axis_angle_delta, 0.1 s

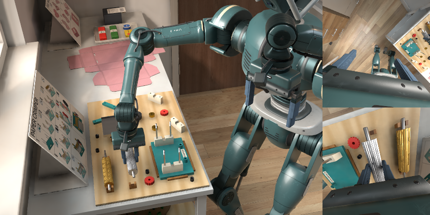R 513 -250 70, 0 -1 -100, 86 -51 0, 32. L 405 217 478, 0 0 -100, 0 -100 0, 110. Base. Camera 1103 657 1065, -51 -63 -58, -75 66 -4

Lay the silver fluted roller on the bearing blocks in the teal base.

right position: -2.8 0.9 5.0; rotation: 0.70 0.65 -0.29 0.1; gripper: 2.0
left position: 0.0 0.0 0.0
base: 0.0 0.0 0.0
